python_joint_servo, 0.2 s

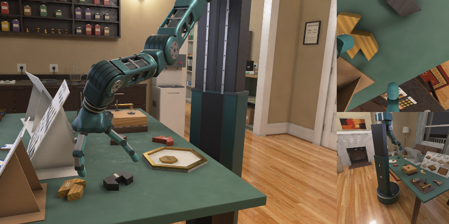R joints -11 42 40 -35 -91 -70, 588 40 90, 7 7 -100, 11 99 8, 132, tips 0 -63 152, 98 56 135, -40 23 153. Torso joints 811. Base. Camera 1016 646 386, -76 -62 -20, -64 77 3
arm.servo_j([-0.185, 0.733, 0.705, -0.604, -1.591, -1.214])
arm.gripper.move(0.132)
arm.move_thumb(0.000, -0.063, 0.152)
arm.move_index(0.098, 0.056, 0.135)
arm.move_middle(-0.040, 0.023, 0.153)
torso.move(0.811)
base.move(0.000, 0.000, 0.000)

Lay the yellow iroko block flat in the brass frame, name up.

arm.servo_j([-0.144, 0.714, 0.712, -0.661, -1.547, -1.333])
arm.move_thumb(0.000, -0.064, 0.152)
arm.move_index(0.098, 0.057, 0.134)
